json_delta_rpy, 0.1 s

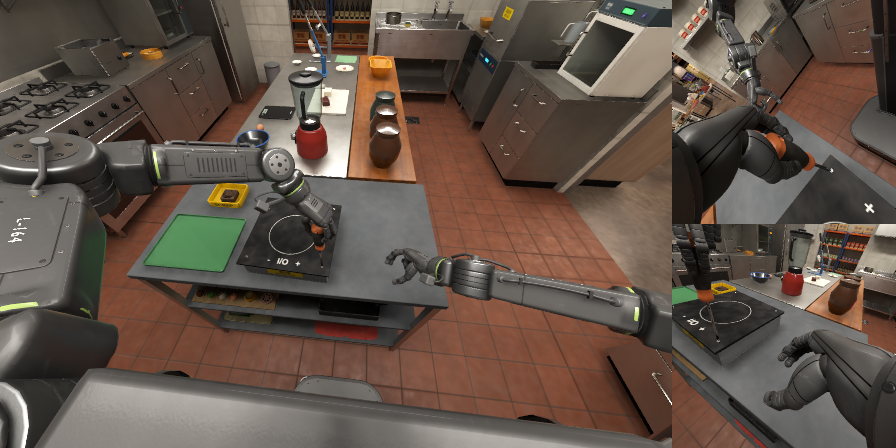R 417 -118 172, -10 51 -85, 98 21 1, 44, tips 13 11 105, 20 68 105, 6 68 105, -8 34 55, -18 33 50. L 455 84 258, 0 1 -100, 30 95 1, 25, tips 13 -19 104, 20 -56 105, 5 -58 105, -9 -36 47, -18 -35 43. Base. Head 6 51. Camera 130 7 722, 62 6 -78, 10 -99 0

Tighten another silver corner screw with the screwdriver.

{"right": {"position": {"x": -0.3, "y": 0.3, "z": 0.2}}, "left": {"position": {"x": -0.2, "y": 0.5, "z": -0.3}, "rotation": {"roll": 0.0, "pitch": 0.0, "yaw": 9.2}, "grip": 0.13}}
